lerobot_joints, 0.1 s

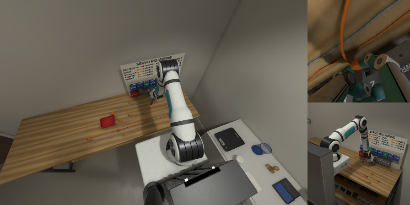R joints 8 63 101 -13 -25 6, 706 -65 41, 65 0 -76, 76 0 65, 39, tips 0 28 100, 13 -4 146, 16 22 108, -16 22 108, -14 -5 146. Torso joints 875. Camera 11 163 950, 53 -19 -83, -33 -95 0
{"j1.pos": 7.8, "j2.pos": 62.8, "j3.pos": 100.6, "j4.pos": -12.6, "j5.pos": -24.6, "j6.pos": 5.5, "grip.pos": 25, "thumb_x.pos": 0.0, "thumb_y.pos": 28.3, "thumb_z.pos": 99.6, "index_x.pos": 13.3, "index_y.pos": -4.5, "index_z.pos": 146.2, "middle_x.pos": 16.1, "middle_y.pos": 21.6, "middle_z.pos": 107.9, "ring_x.pos": -15.8, "ring_y.pos": 21.8, "ring_z.pos": 108.0, "little_x.pos": -14.1, "little_y.pos": -5.4, "little_z.pos": 146.4, "t1.pos": 874.8}

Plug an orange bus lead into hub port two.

{"j1.pos": 7.9, "j2.pos": 62.6, "j3.pos": 100.6, "j4.pos": -13.1, "j5.pos": -24.4, "j6.pos": 5.8, "grip.pos": 24, "thumb_x.pos": 0.0, "thumb_y.pos": 28.2, "thumb_z.pos": 99.7, "index_x.pos": 8.2, "index_y.pos": -4.2, "index_z.pos": 143.7, "middle_x.pos": 16.1, "middle_y.pos": 21.7, "middle_z.pos": 107.9, "ring_x.pos": -15.9, "ring_y.pos": 21.7, "ring_z.pos": 108.3, "little_x.pos": -9.1, "little_y.pos": -4.5, "little_z.pos": 144.6, "t1.pos": 874.8}
